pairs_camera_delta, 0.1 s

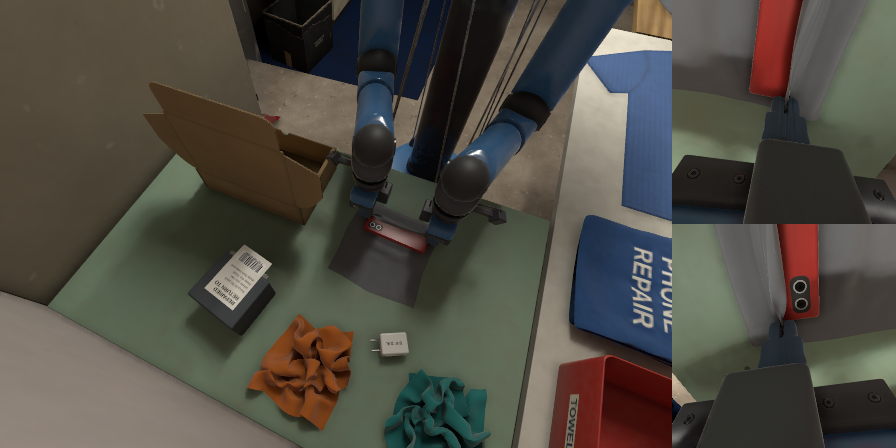R 71 -32 780, 2 47 88, -40 81 -42, 2. L 217 31 742, 3 47 88, 41 -81 42, 2. Base. Camera 702, -2 -47 -88

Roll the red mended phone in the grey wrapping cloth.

R: position x=-1 y=+2 z=-1 grip=+40 | L: position x=-1 y=+2 z=-1 rotation rx=+0.5 ry=+0.0 rz=+0.0 grip=+40 | base forward=+0 left=+0 turn_left=+0.0
